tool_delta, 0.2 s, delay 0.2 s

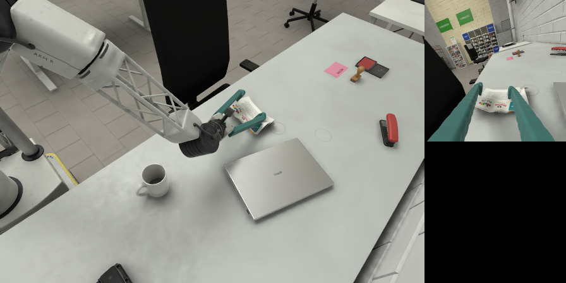R 186 732 752, 50 40 77, 68 38 -63, 104. Camera 1535, 3 79 61, 100 -4 0

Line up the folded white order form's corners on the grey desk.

R500501499504500502500
